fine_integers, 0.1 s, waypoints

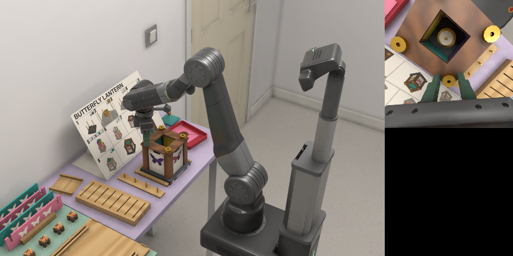R 526 -63 162, 1 0 -100, -68 73 -1, 34. Base. Camera -444 1200 1378, 42 -69 -59, -85 -52 1
52572,-6263,16242,-11495,29203,-97,3419,0,0,0

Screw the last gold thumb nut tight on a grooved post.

52586,-6296,16230,-21093,23222,-56,3419,51,64,-3
